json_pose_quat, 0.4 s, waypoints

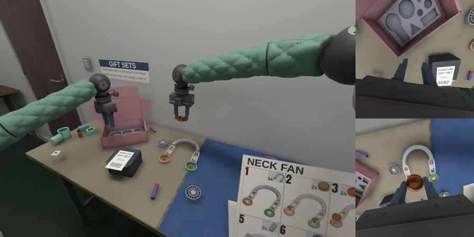R 769 282 211, 0 0 -100, 0 -100 0, 43. L 630 624 171, 0 0 -100, -17 -98 0, 36. Base. Camera 146 44 551, 82 34 -46, 38 -92 0
{"right": {"position": [0.769, 0.282, 0.211], "rotation": [0.000, -1.000, 0.000, 0.000], "gripper": 0.043}, "left": {"position": [0.630, 0.624, 0.171], "rotation": [0.001, -0.996, 0.088, -0.002], "gripper": 0.036}, "base": [0.000, 0.000, 0.000]}

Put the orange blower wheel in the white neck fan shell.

{"right": {"position": [0.684, 0.328, 0.085], "gripper": 0.037}, "left": {"position": [0.630, 0.625, 0.171]}}
